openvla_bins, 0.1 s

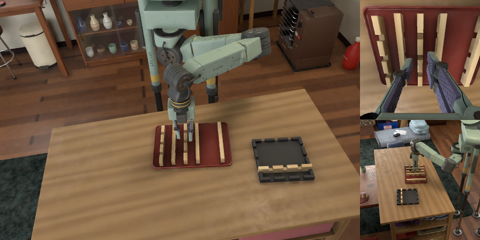R 15 47 1119, 8 69 71, 100 -5 -7, 28. Base. Camera 906, -8 -69 -72

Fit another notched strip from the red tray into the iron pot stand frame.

128 132 133 128 128 128 59 128 128 128
